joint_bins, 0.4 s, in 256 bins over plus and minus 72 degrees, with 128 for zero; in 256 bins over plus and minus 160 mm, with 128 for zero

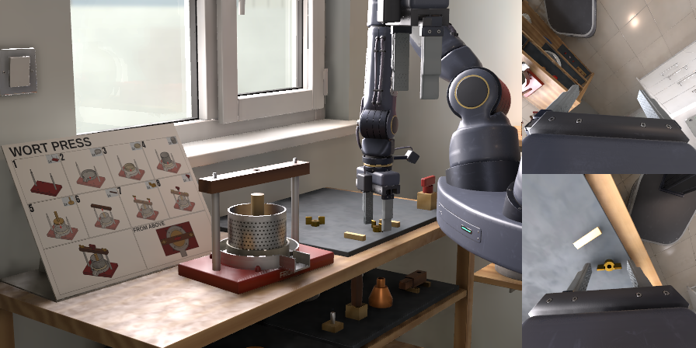R joints 34 31 -12 137 -98 8 36, 229 -353 34, 0 0 -100, -30 95 1, 66. L joints 13 6 -5 79 -19 88 -18, 394 422 406, 0 0 -100, 0 100 0, 110. Torso joints 575. Base. Camera 707 1430 490, -12 -98 -18, -99 12 -1

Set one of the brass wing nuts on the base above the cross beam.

131 130 131 128 117 129 139 152 128 128 128 128 128 128 128 255 128 128 128 128
